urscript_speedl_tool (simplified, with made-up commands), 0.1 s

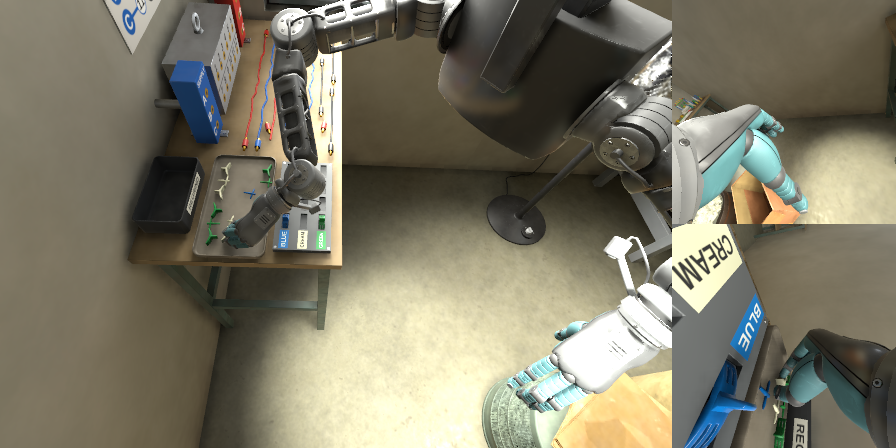R -203 682 356, -75 64 18, -31 -9 -95, 6, tips 14 32 124, 15 62 126, 7 44 74, -10 40 66. L 340 513 66, 0 100 0, 79 0 62, 96, tips 15 12 123, 21 -106 124, 4 -106 125, -13 -107 122. Camera 700, 5 87 50, 100 -5 0

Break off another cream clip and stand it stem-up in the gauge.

right: speedl(in_tool([0.000, 0.000, 0.000, 0.00, 0.00, 0.00]), a=5)
right: rq_move(255)
right: set_thumb([0.000, 0.000, 0.000])
right: set_index([0.000, 0.000, 0.000])
right: set_middle([0.000, 0.000, 0.000])
right: set_ring([0.000, 0.000, 0.000])
left: speedl(in_tool([0.000, 0.000, 0.000, 0.00, 0.00, 0.00]), a=5)
left: rq_move(0)
left: set_thumb([0.000, 0.000, 0.000])
left: set_index([0.000, 0.000, 0.000])
left: set_middle([0.000, 0.000, 0.000])
left: set_ring([0.000, 0.000, 0.000])
